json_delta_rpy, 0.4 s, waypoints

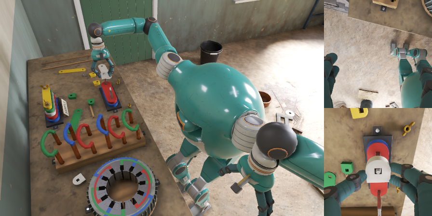R 302 -533 130, 2 14 -99, -99 15 0, 34, tips 0 -26 145, 12 26 146, -12 25 147. L 269 357 271, 0 0 -100, 0 -100 0, 126, tips 0 75 145, 12 -74 147, -12 -74 147. Base. Camera 611 446 846, -42 -58 -70, -83 56 3

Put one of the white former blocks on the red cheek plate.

{"right": {"position": {"x": 0.1, "y": 0.1, "z": -6.8}, "rotation": {"roll": -0.1, "pitch": 0.0, "yaw": 0.0}, "grip": 0.15, "thumb": {"thumb_x": 0.0, "thumb_y": 16.1, "thumb_z": -5.6}, "index": {"index_x": 0.0, "index_y": -12.1, "index_z": -3.4}, "middle": {"middle_x": 0.0, "middle_y": -14.8, "middle_z": -4.0}}, "left": {"position": {"x": 0.0, "y": 0.1, "z": -0.1}}, "base": {"forward": -0.1, "left": -0.2, "turn_left": 0.0}}
